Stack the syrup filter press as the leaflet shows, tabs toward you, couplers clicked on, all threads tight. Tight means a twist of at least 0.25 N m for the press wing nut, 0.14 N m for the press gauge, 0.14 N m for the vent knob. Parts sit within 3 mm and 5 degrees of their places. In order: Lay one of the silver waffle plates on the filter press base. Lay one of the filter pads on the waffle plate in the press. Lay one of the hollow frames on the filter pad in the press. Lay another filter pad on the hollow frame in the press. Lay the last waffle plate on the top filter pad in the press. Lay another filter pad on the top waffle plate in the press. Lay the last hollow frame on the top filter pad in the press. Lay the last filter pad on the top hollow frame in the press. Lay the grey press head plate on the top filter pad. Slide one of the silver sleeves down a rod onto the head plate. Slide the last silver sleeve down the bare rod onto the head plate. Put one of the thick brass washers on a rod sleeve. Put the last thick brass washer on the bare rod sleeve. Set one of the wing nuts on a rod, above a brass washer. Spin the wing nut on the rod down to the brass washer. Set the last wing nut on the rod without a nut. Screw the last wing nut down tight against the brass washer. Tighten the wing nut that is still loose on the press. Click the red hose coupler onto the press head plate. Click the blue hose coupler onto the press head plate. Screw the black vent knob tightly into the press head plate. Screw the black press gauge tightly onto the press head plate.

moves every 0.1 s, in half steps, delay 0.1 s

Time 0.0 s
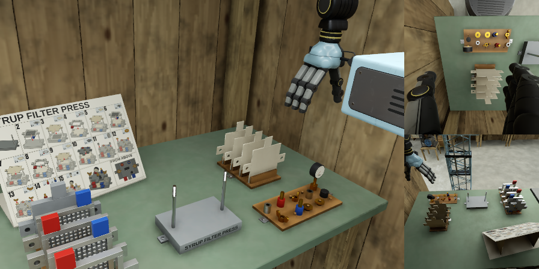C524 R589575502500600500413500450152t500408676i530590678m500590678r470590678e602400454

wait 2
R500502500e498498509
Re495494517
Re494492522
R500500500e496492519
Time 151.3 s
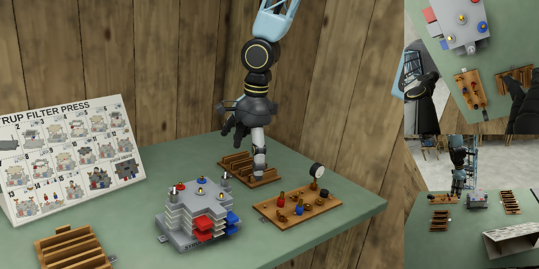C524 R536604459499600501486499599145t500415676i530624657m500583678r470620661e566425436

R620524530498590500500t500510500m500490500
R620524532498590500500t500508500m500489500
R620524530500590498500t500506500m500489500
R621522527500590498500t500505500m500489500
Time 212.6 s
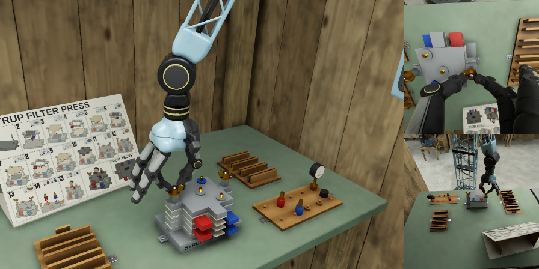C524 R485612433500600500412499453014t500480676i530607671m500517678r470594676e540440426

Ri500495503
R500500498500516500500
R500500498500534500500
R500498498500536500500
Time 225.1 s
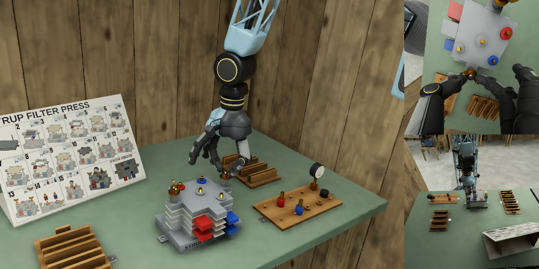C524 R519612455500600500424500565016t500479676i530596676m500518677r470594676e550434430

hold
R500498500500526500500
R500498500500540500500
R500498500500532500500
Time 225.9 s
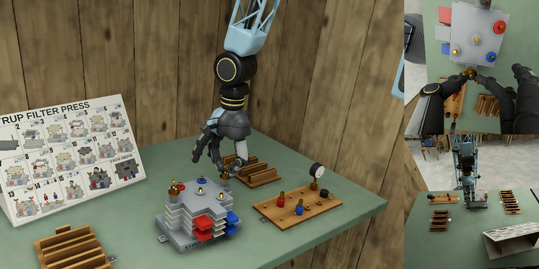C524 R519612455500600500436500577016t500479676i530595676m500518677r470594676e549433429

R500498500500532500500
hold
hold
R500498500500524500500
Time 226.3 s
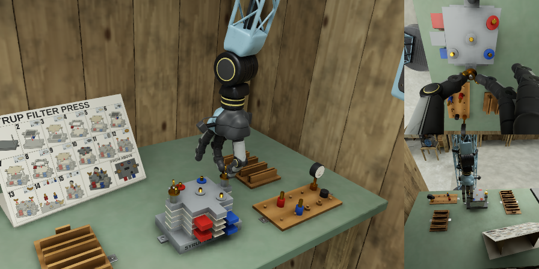C524 R519612455500600500448500586016t500479676i530595677m500518677r470594676e548433428

R500498500500540500500
R500498500500532500500
hold
hold
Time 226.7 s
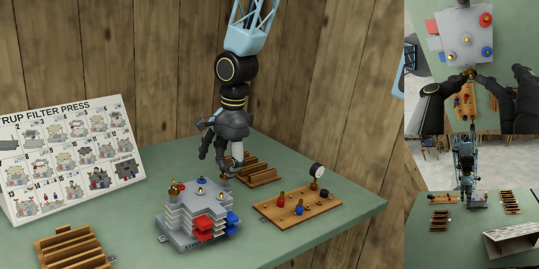C524 R519612455500600500461500592017t500479676i530595677m500519677r470594676e546433427

R500498500500524498500
R500498500500538498500
R500498500500530500500
Rt500519492m500474488
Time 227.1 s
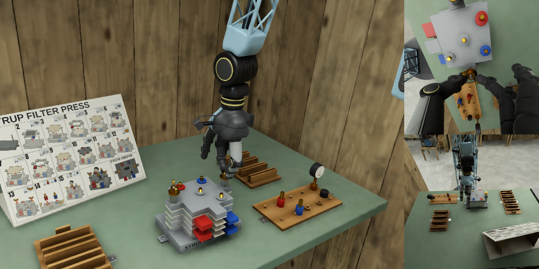C524 R519612455500600500470500596017t500479676i530595677m500519677r470594676e545433426

R498498500500514500500t500520492m500471487
Rt500521491
hold
R498498500500516500500
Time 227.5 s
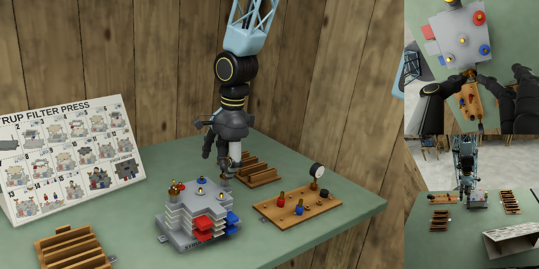C524 R519612455500600500472500596017t500479676i530595677m500519677r470594676e545433426

R498498500500524500500e500498498
R500498500500530500500
R498498500500528500500
hold
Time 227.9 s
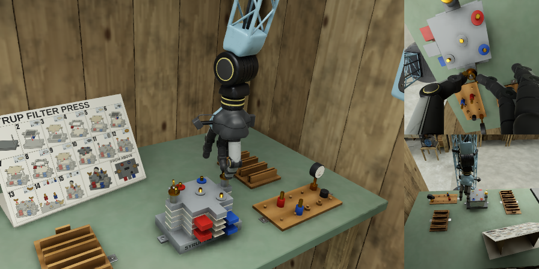C524 R519612455500600500475500597019t500478676i530595677m500520677r470594676e546433426

R498498500
hold
R498498500500518500500t500520492m500471487
R498498500500478500500t500516494i500508496m500477491r500508496
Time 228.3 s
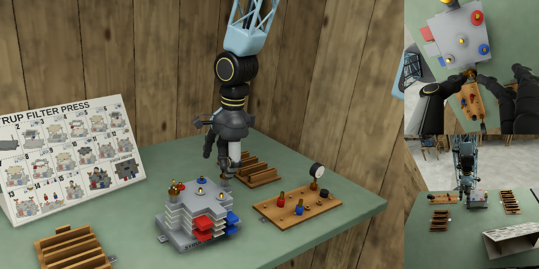C524 R519612455500600500475500597019t500478676i530595677m500520677r470594676e546433426

R498496500500442500500t500506498i500520488m500491497r500517491
R498482500500456498500t500499500i500521487m500501500r500526484
R500464500500488498500t500497501i500516489m500505502r500519487
R504450499498502500500i500513490m500507502r500514489
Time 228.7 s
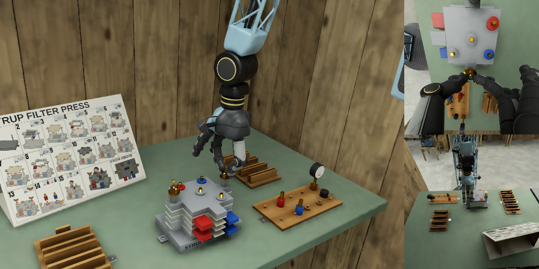C524 R519611455500600500445500584012t500480675i530611667m500515676r470611668e548432428

R513452502498500500500i500509493m500503501
R531474512500492500500t500499500r500504497
R552502518500482500500m500501500
R578524526498470500500
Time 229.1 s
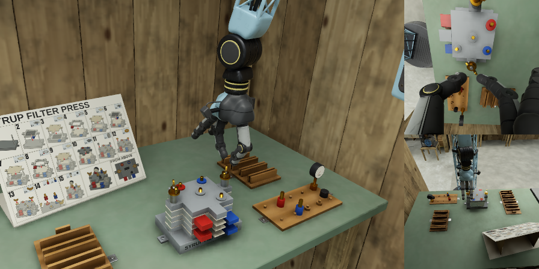C524 R522602456500600501443499582020t500477676i530625657m500521678r470625657e553424427

R598532532498462500500t500499500
R609536536500460500500
R611538536500458500500t500499500m500501500
R608542534500458500500t500499500
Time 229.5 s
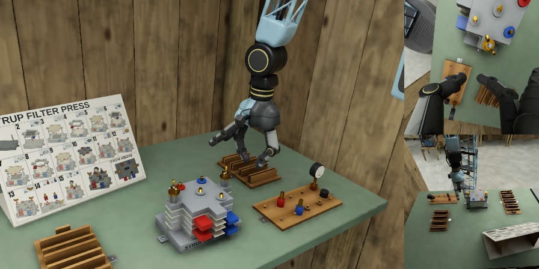C524 R541608463500600500424500565022t500477676i530625657m500522678r470624658e566428438

R602548533500460500500
R580564525500470500500
R554576516500480500500
R524566510502490500500
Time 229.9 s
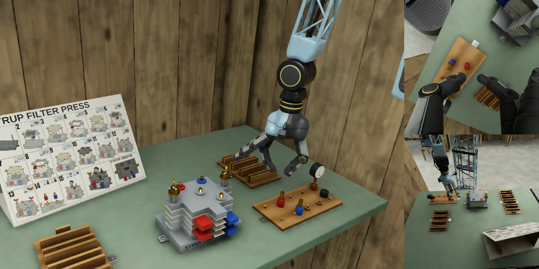C524 R562619469500600499409500541023t500476676i530625657m500522678r470624658e582437449

R509546502
R502522500
hold
hold
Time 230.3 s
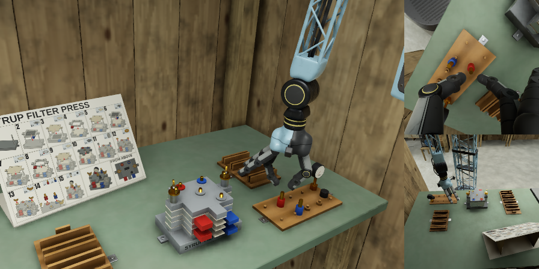C524 R565630470500600500407500537023t500476676i530625657m500522678r470624658e581447452

hold
R500510500
R500522500
R500532500
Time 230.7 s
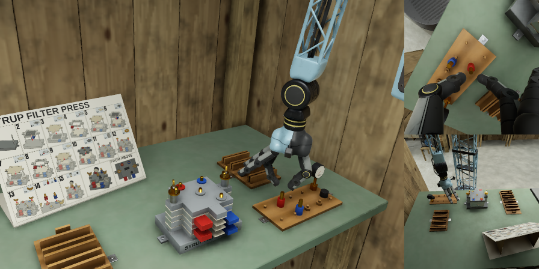C524 R565631470500600500407500537023t500476676i530625657m500522678r470624658e580449452

R498536500
R500534498
R502526500500500500500t500503500m500498500
R502514502t500506500m500495500
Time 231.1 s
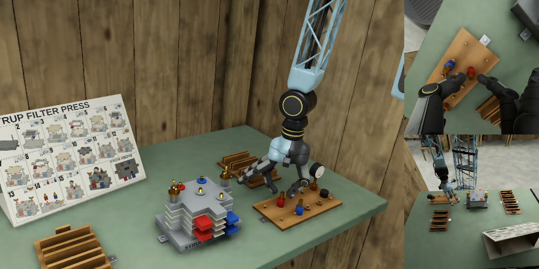C524 R565638470500600500407500537023t500476676i530625657m500522678r470624658e579454453

R500506500m500495500
Rt500506500m500494500
Rt500506500m500494500
Rt500506500m500494500
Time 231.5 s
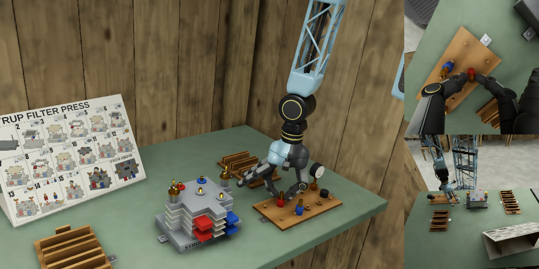C524 R565640470500600500407500537013t500481676i530625657m500517678r470624658e579456454

Rt500505498m500492497
Rt500514493i500496503m500477488r500497502
Rt500523487i500493506m500463478r500494505
R500498500t500526486i500493506m500461477r500491507
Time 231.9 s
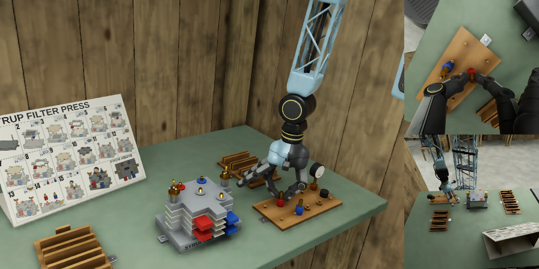C524 R565640470500600500407500537008t500484676i530623658m500515678r470623659e579456454

R502484500i500492506r500493505
R502464500i500492506m500461477r500495503
R500436500i500492506r500499501
R500412500i500492505
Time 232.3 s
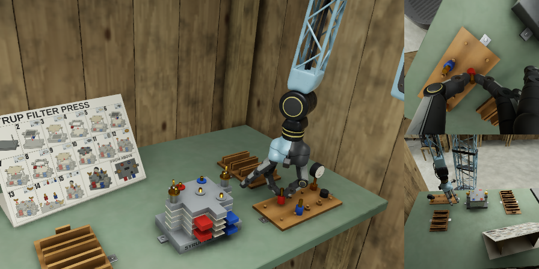C524 R565636470500600500407500537005t500485675i530614666m500514678r470607671e579453453

R500392500
R498384500i500496503r500501499
R491384498i500494503
R478390494i500496502
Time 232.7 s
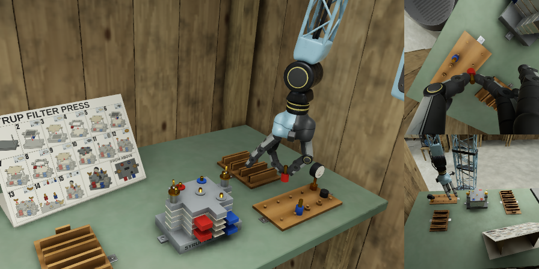C524 R565615471500600501407499537005t500485675i530606671m500514678r470608671e584433448

R451414487i500502499
R419440481
R395472475
R385490473
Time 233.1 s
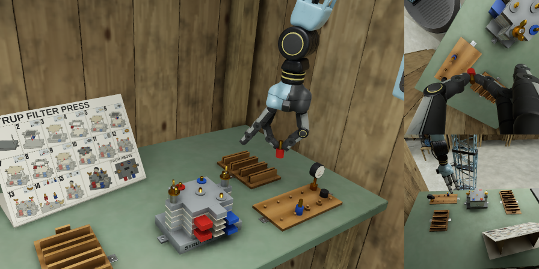C524 R555596468500600500407499537005t500485675i530603674m500514678r470603673e584418440

R384500469e433514480
R384500471e435516478
R383500472
R383500472
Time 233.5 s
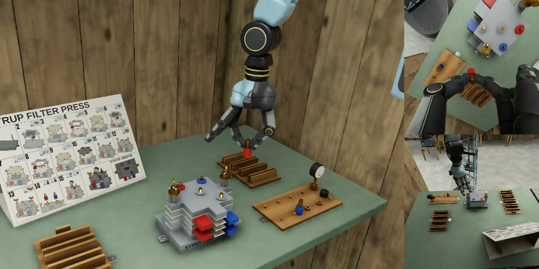C524 R530595462500600500407500537005t500485675i530606672m500514678r470603673e570420435

R382498470
R384500471
R391502474
R404510476
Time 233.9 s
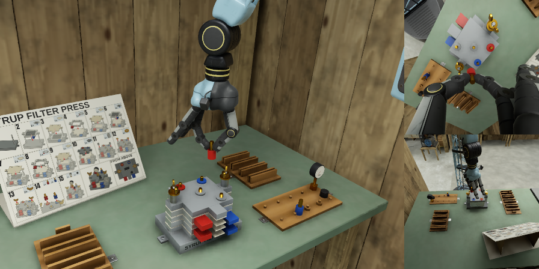C524 R505595456500600500407500537005t500485675i530606672m500514678r470603673e555424429

R430530483
R459552490
R483554495
R496542499
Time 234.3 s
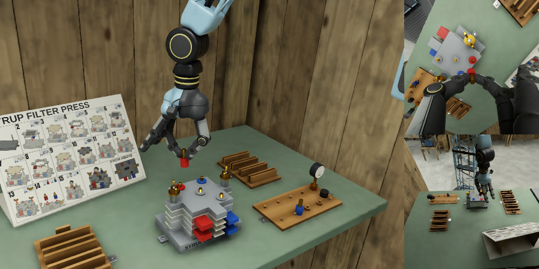C524 R489601452501600499407501537005t500485675i530606672m500514678r470603673e545433426

R502520500
hold
R502500502
hold
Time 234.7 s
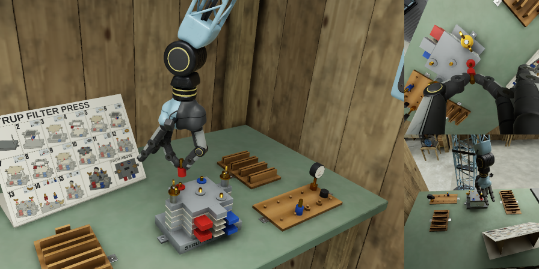C524 R489607452500600500407500537005t500485675i530606672m500514678r470603673e543438426

hold
hold
R500502490505500503500
R499504482507500505500
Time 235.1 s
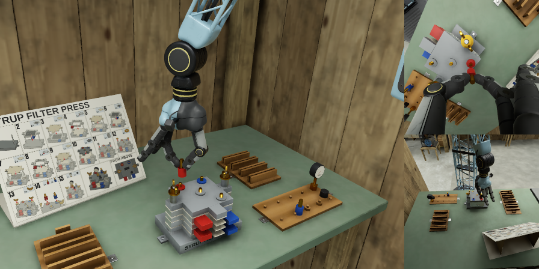C524 R489607452500600500407500537005t500485675i530606672m500514678r470603673e543438426

R498506478509500506500
R499506482509500506500
R502508487
R501510496
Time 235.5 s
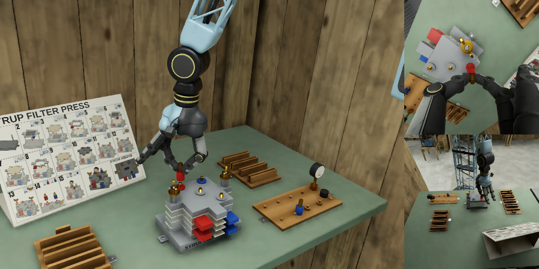C524 R488609448496600506407494537005t500485675i530606672m500514678r470603673e538435421

R502516500
R500518500
hold
R500502500
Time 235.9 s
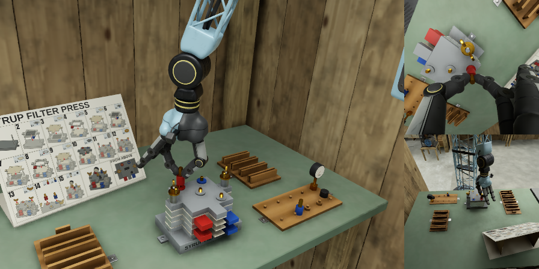C524 R489612448495600506407494537005t500485675i530606672m500514678r470603673e536438420

hold
hold
R500506500
R500510500
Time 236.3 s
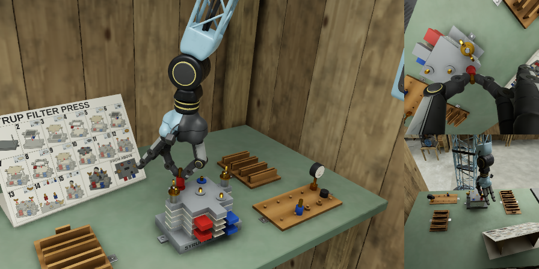C524 R488612448495600506407493537005t500485675i530606672m500514678r470603673e536438420

R502514500
R502512500498500500500
R502508500
hold
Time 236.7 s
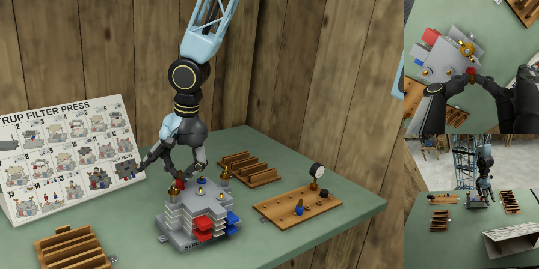C524 R489614448495600506407493537005t500486675i530606672m500514677r470603673e536440421

R500502498
R500496498
R500490500
R500486500
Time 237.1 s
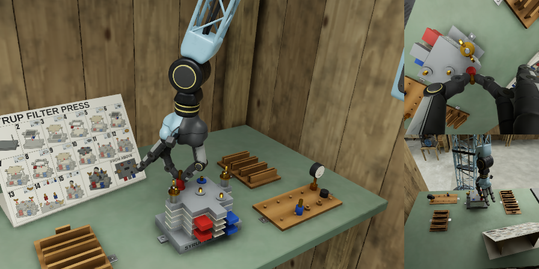C524 R489614448495600506407493537005t500486675i530606672m500514678r470603673e536440421

hold
R500488498
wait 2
R500494498t500519491i500501499m500469483r500504498
R500498500t500507498i500501500m500489496r500501499
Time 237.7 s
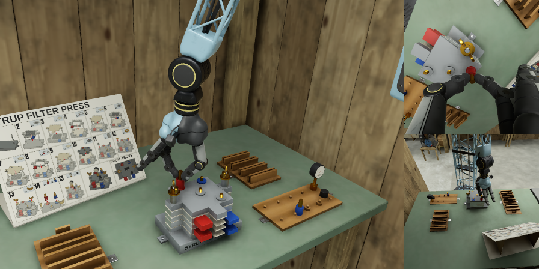C524 R489613448496600505407494537006t500485675i530606672m500514678r470603673e537439421

Rt500499500i500501500m500500501r500499500
Rm500501500r500499501
Rt500500499r500496502
R502496498t500500499m500501499
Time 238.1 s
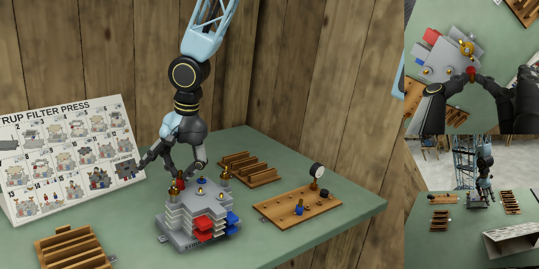C524 R488613448495600505407494537010t500482676i530607671m500516679r470603673e537439421

R502484498t500498499i500503498m500503499r500503498
R504466499t500493499i500508494m500507499r500512493
R513450502500504500500t500493500i500507495m500506500r500516489
R527444505498510500500i500513490m500503500r500516488
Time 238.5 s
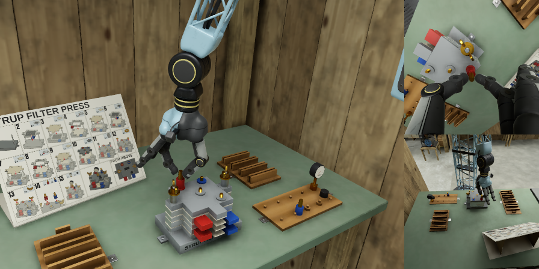C524 R488610448495600506407493537016t500480675i530607671m500519678r470605672e538436421

R557464509498522500500t500498501i500511491
R584490514496534501500r500510492
R605508516496544501500i500506495r500509492
R618514518496548499500r500505496
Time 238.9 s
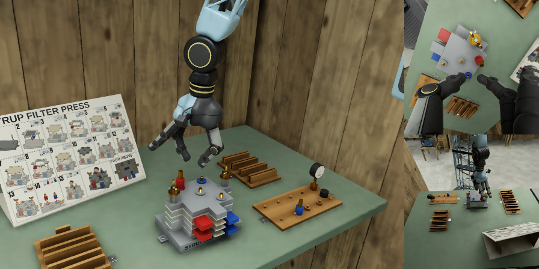C524 R499602450495600505414493551024t500475676i530614666m500522678r470618663e544427421

R622514519496550499500r500504496
R622512519496550499500
R620514520496550499500i500512490
R620514520496550499500
